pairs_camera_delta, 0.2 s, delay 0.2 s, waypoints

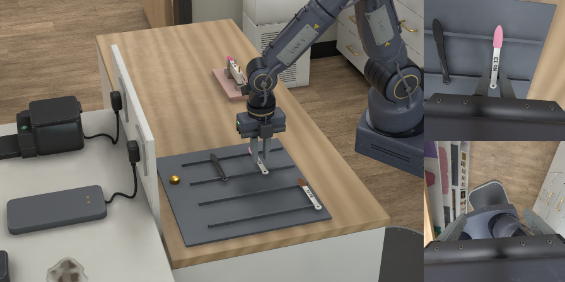R 551 -446 2060, 2 85 52, 86 -28 42, 110. L 120 37 1750, 3 85 53, 96 -16 21, 18. Base. Camera 1000, -2 -85 -53

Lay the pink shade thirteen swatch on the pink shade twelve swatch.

R: position x=+0 y=+0 z=+0 rotation rx=+0.0 ry=-0.5 rz=-0.3 | L: position x=+1 y=+14 z=+8 rotation rx=-0.3 ry=+0.3 rz=-0.1 | base forward=+0 left=+0 turn_left=-0.1
